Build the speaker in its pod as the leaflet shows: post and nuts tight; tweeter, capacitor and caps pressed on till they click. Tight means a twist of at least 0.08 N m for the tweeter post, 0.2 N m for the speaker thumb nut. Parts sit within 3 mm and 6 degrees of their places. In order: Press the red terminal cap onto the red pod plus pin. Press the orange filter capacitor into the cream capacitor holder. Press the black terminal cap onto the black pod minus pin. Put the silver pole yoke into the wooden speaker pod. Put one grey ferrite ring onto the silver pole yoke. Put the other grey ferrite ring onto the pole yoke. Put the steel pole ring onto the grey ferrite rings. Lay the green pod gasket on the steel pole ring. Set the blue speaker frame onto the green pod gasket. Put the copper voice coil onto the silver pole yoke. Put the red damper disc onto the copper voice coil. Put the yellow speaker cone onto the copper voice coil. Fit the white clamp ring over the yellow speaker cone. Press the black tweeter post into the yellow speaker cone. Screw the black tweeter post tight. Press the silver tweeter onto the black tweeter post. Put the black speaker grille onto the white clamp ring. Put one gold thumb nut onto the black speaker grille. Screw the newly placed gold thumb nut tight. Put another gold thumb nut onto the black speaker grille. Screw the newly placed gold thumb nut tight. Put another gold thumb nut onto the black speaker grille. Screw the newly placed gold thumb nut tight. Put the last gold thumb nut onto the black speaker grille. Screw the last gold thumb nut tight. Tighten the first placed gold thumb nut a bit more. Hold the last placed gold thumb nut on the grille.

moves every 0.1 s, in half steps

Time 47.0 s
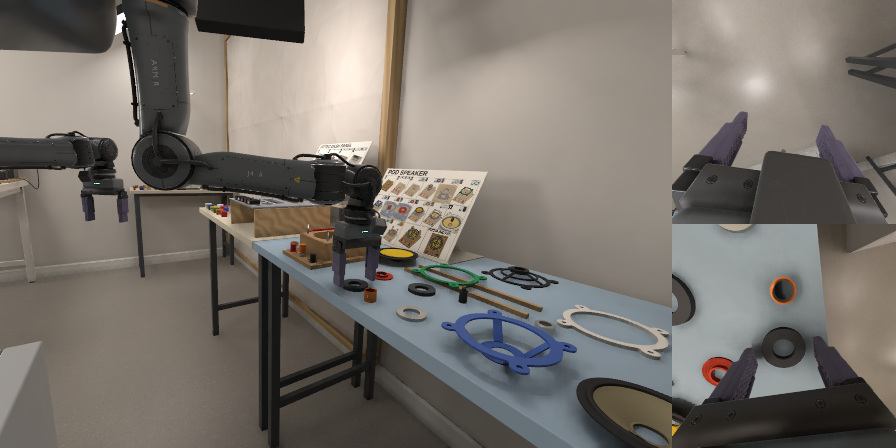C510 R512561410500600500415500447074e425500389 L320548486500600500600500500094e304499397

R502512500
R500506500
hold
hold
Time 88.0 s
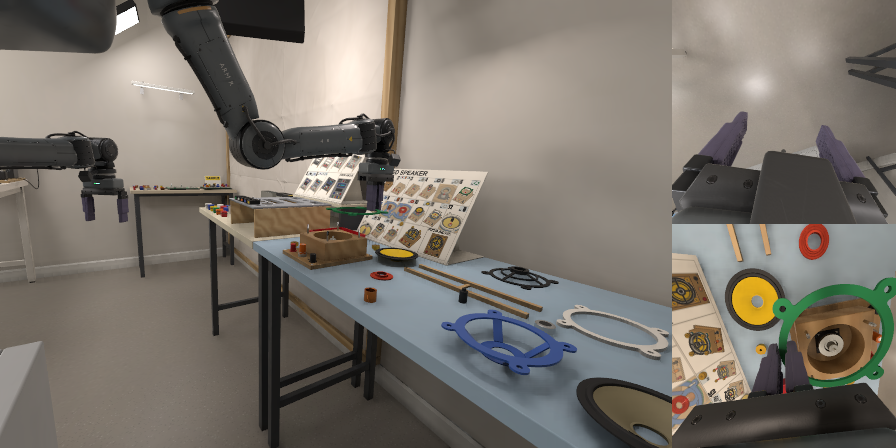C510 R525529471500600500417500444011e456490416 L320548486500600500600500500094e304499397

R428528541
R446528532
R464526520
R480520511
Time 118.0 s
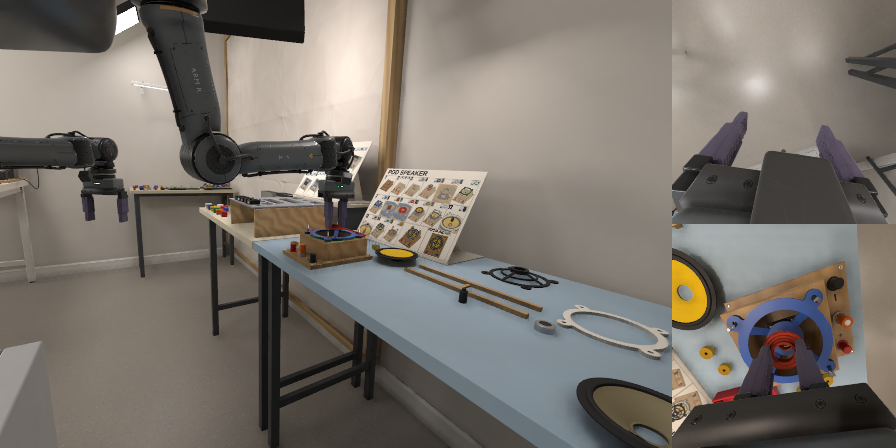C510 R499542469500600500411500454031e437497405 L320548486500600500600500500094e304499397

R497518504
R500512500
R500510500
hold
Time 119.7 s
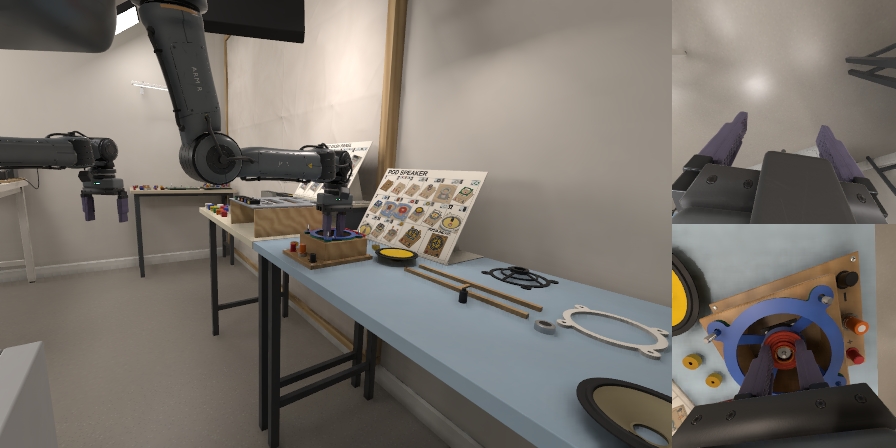C510 R498551469500600500411500454031e438497403 L320548486500600500600500500094e304499397

R500510500
R500508500
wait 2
R500502500500500500510
R500502500500500500508
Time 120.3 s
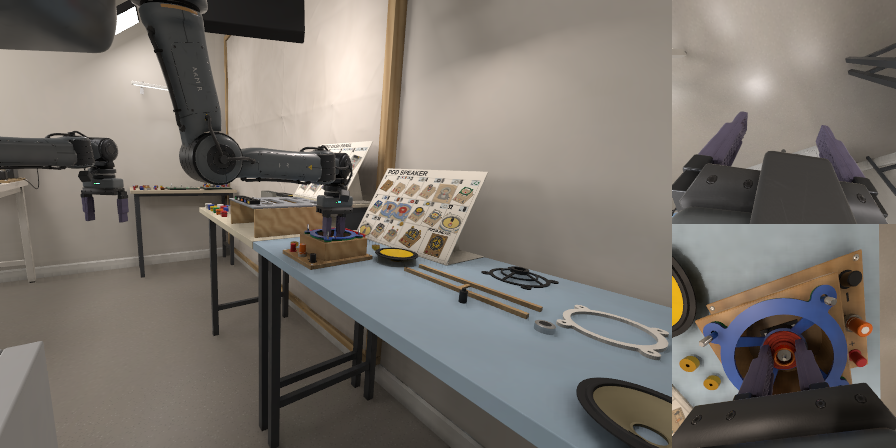C510 R498552469500600500411500454031e438497403 L320548486500600500600500500094e304499397

hold
hold
hold
hold
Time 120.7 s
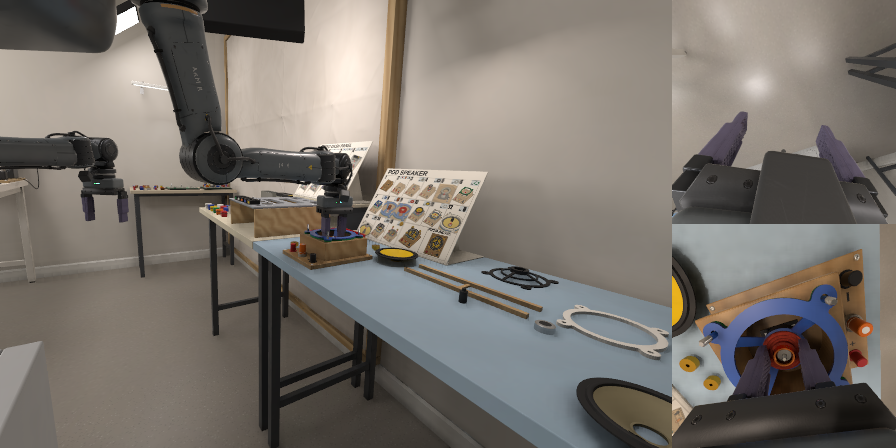C510 R499553469500600500411500454039e438497403 L320548486500600500600500500094e304499397

R500494500
R500482500
R500462500500500500521
R500440500
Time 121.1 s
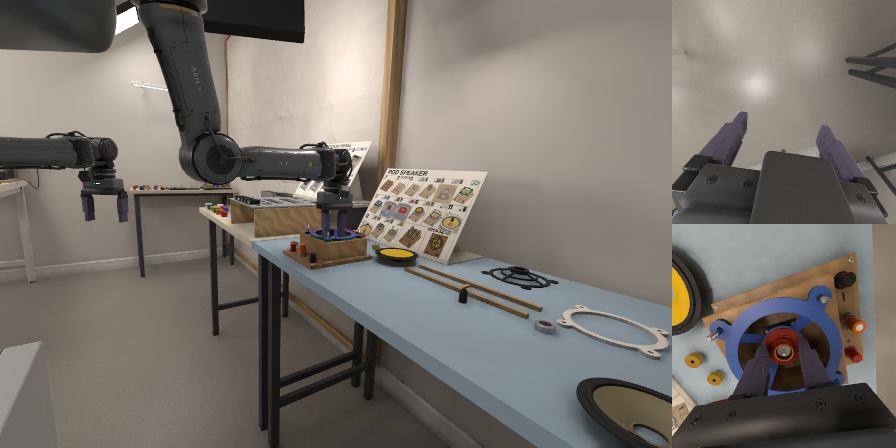C510 R499548469500600500411500454039e437497404 L320548486500600500600500500094e304499397

R504436501
R514446500500502500500
R537462496500506500500
R568478493500510500500
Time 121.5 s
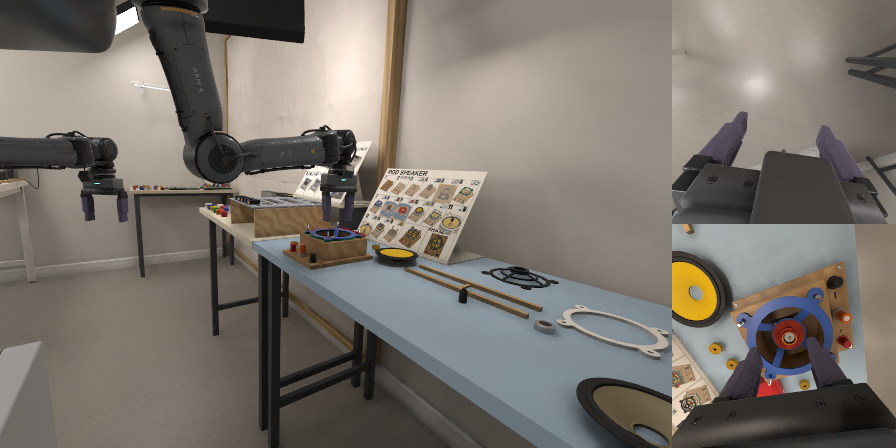C510 R502536469500600500410500456060e438496407 L320548486500600500600500500094e304499397

R589492490498512500500
R599500490500512500500
R601504490500514500500
R601504490500514500500
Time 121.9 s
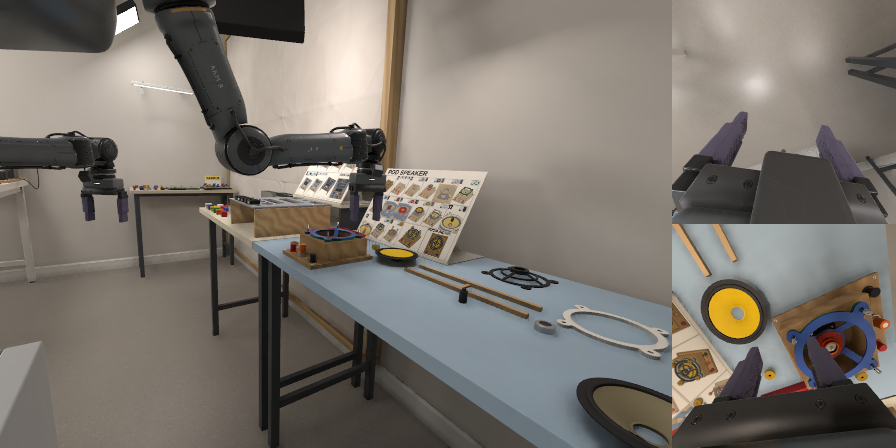C510 R524536467500600500406499465060e453491413 L320548486500600500600500500094e304499397

R597508492500512498500
R586516492500512498500
R564528492500510498500
R537540496
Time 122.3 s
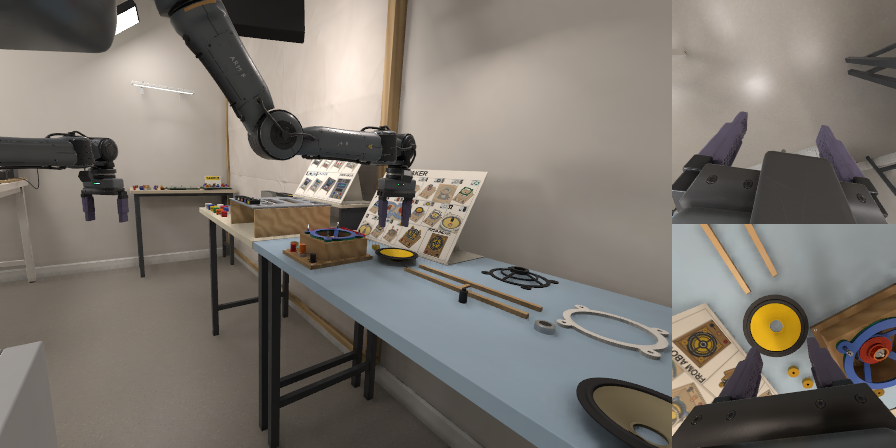C510 R543539465500600500404500474060e468484415 L320548486500600500600500500094e304499397

R514548498500502498500
R502546500
R500536500
R500524500
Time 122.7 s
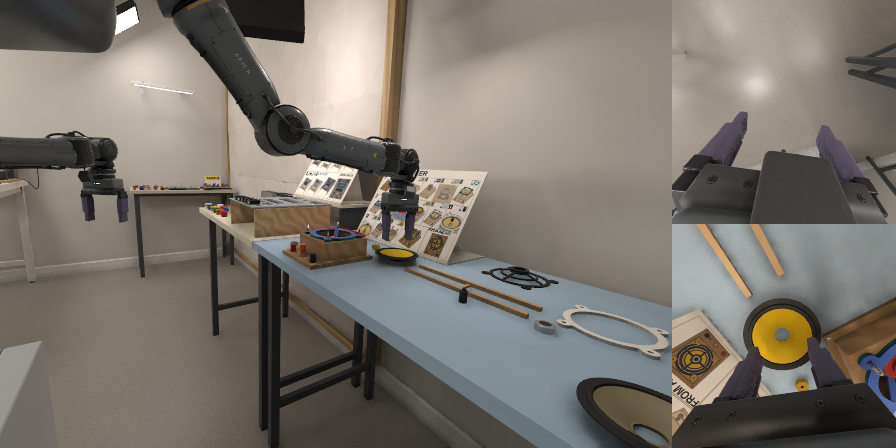C510 R544549465500600500403500475060e470482415 L320548486500600500600500500094e304499397

R500512500
hold
hold
R500500500
hold
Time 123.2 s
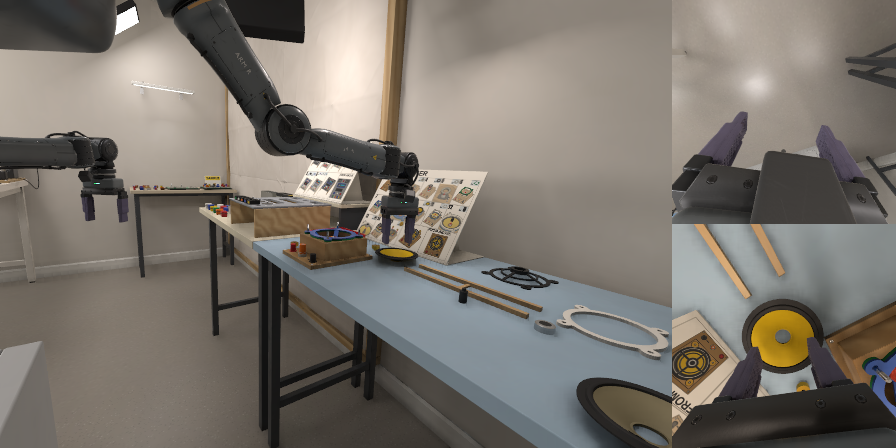C510 R545550465501600500403501475060e471482415 L320548486500600500600500500094e304499397

R500506500
R500516500
R502526500
R504532501
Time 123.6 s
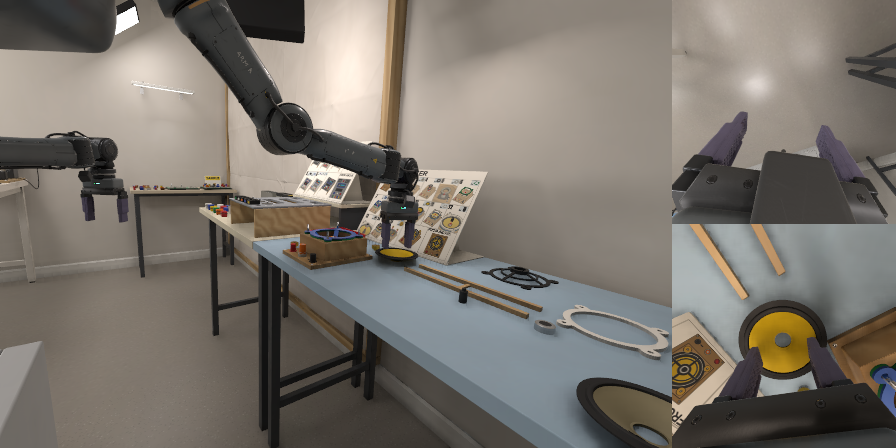C510 R545555465500600500403500475060e471481415 L320548486500600500600500500094e304499397

R504528501
R500518500
R500510500500500500515
hold
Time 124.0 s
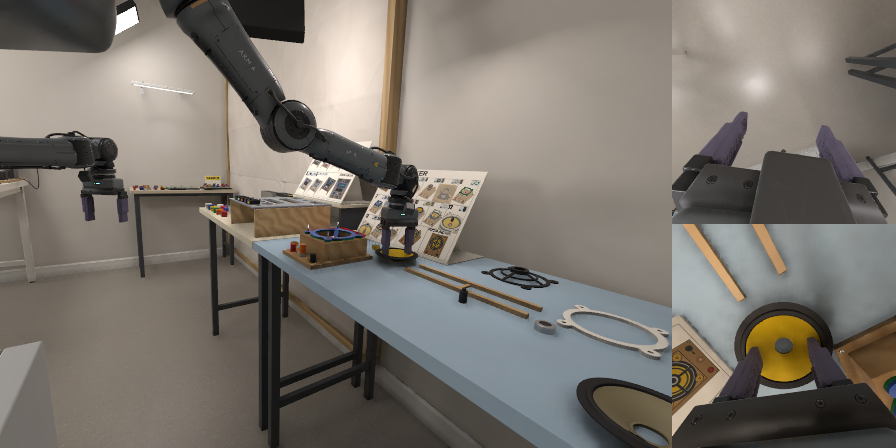C510 R545559465500600500403500475060e473480416 L320548486500600500600500500094e304499397

hold
hold
hold
hold
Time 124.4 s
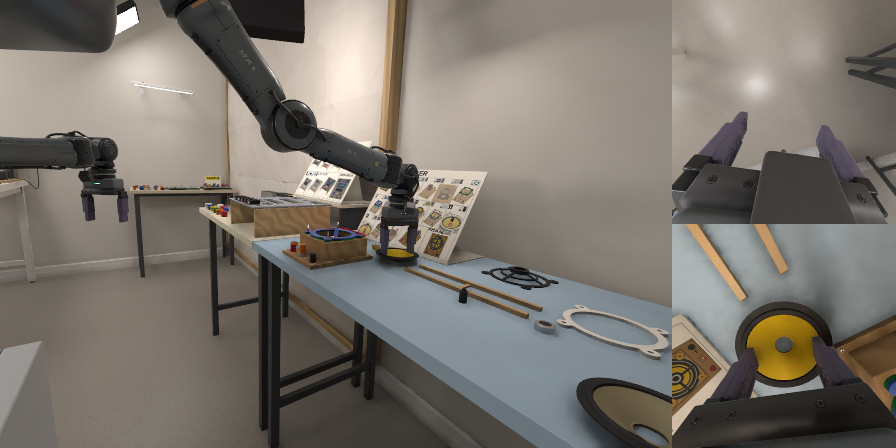C510 R545558465500600500403500475072e473480416 L320548486500600500600500500094e304499397

hold
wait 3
R498490500
R498470500
R500442500
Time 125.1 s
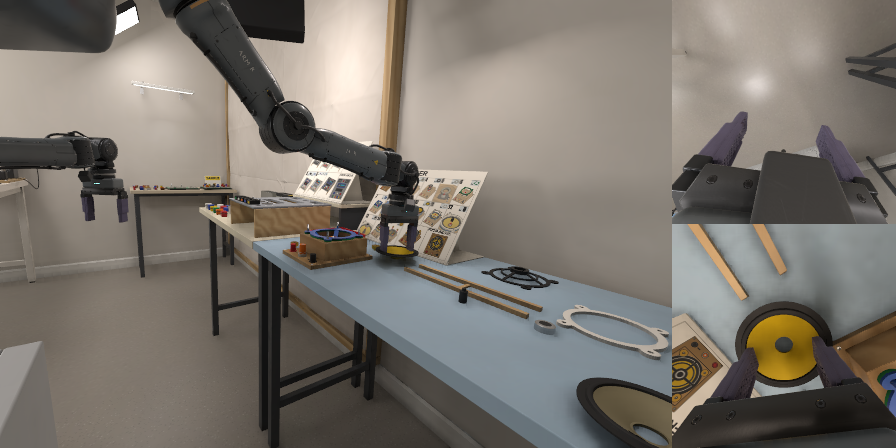C510 R545555465501600500403501475072e472481415 L320548486500600500600500500094e304499397

R500424500
R496424499
R486432500
R459446503
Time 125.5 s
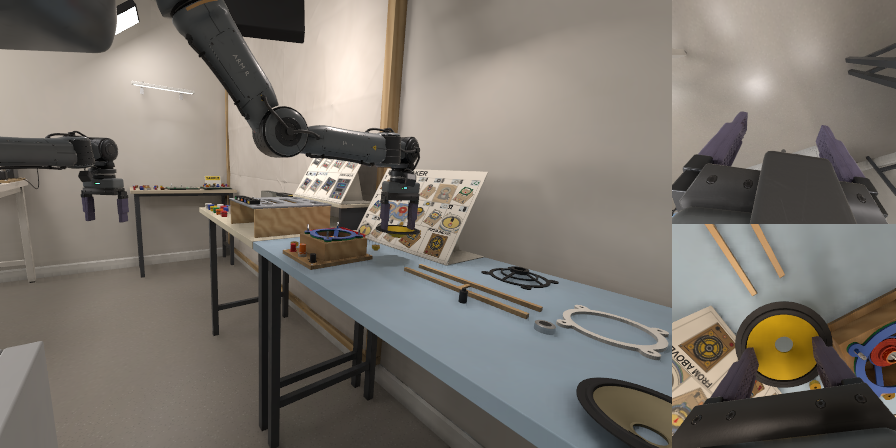C510 R544539465501600500403501475072e468483415 L320548486500600500600500500094e304499397

R430458509
R407470511
R397478511
R393484511e429532478
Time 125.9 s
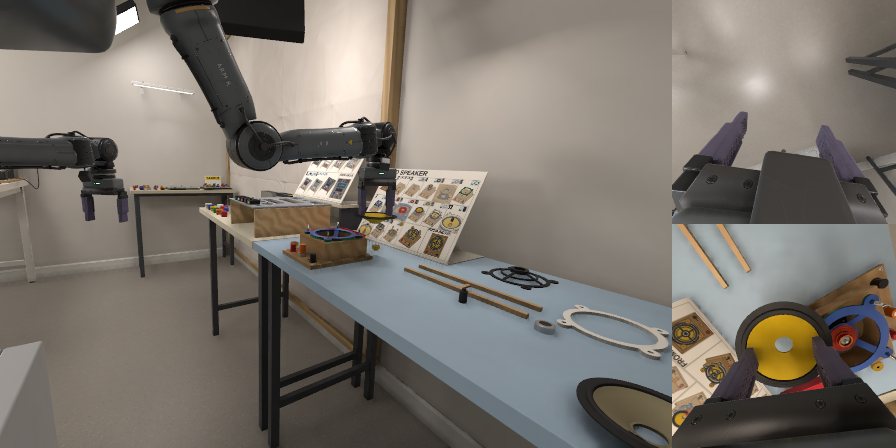C510 R525531467501600500403501475072e454491413 L320548486500600500600500500094e304499397

R393492513
R399508512
R411524510
R438538506
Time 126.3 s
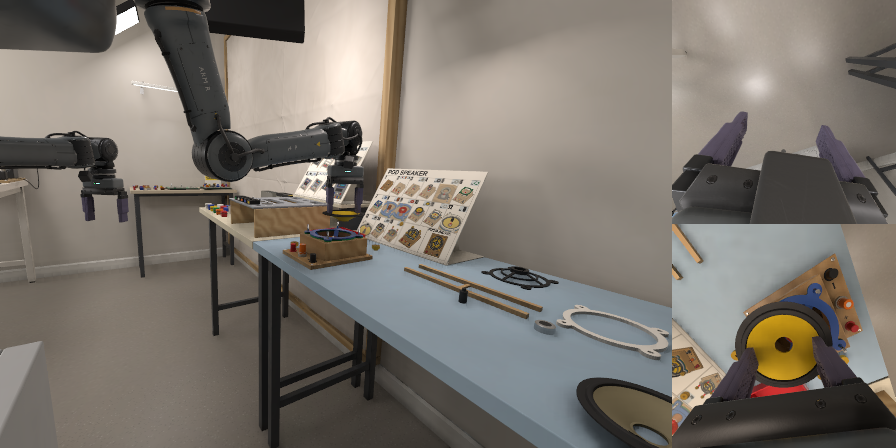C510 R503532469501600500403501475072e440496407 L320548486500600500600500500094e304499397

R465542504
R486532502
R496520501
R500514500
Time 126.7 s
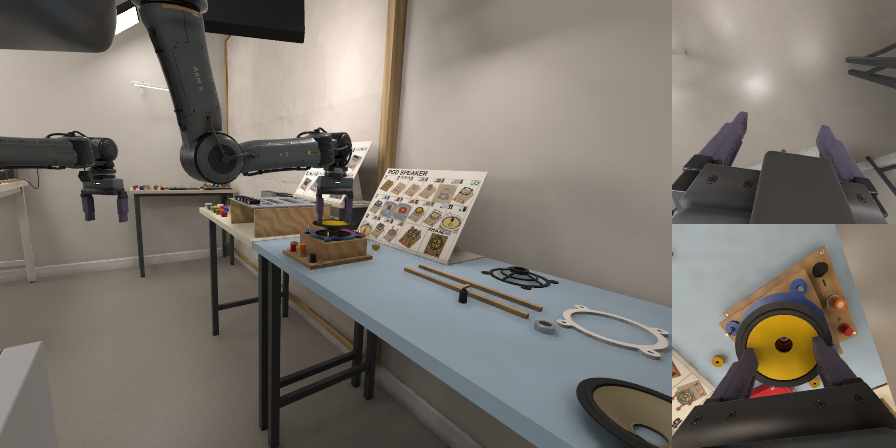C510 R498539470500600500403500475072e438497404 L320548486500600500600500500094e304499397

R500510500
R500506500
hold
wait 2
R500502500
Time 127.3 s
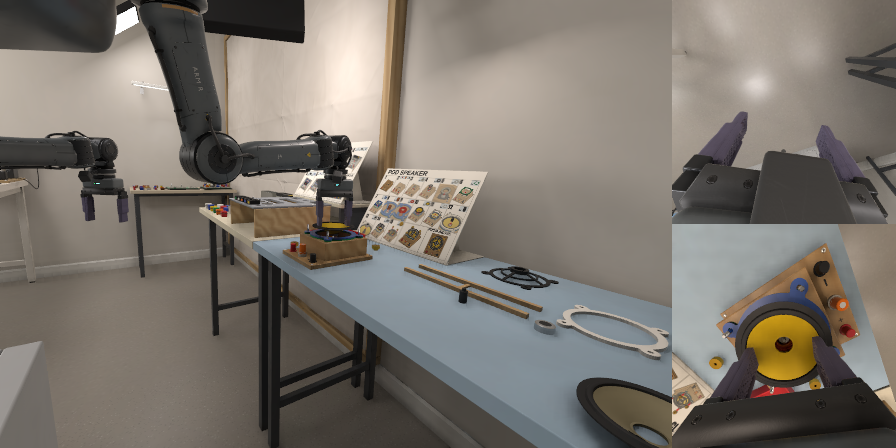C510 R498541470500600500403500475072e438497404 L320548486500600500600500500094e304499397

R500506498
R500508498
R500508498
R500508498
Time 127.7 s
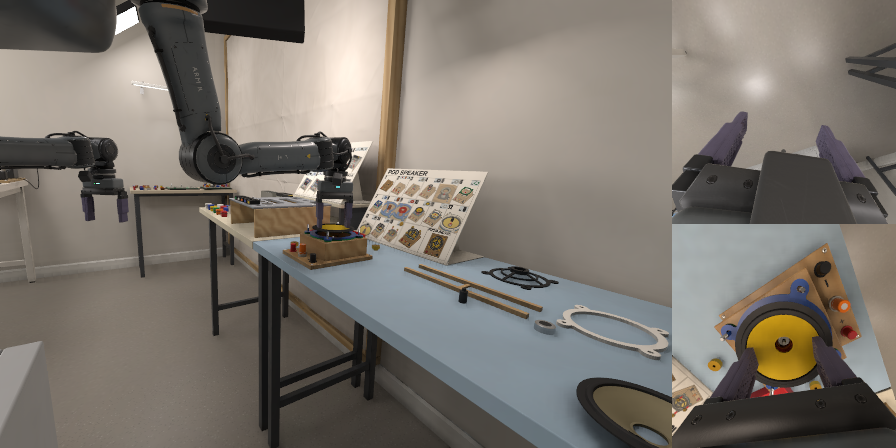C510 R498542469500600500403500475072e437497403 L320548486500600500600500500094e304499397

R500510500
R500510500
R500510500
R500510500
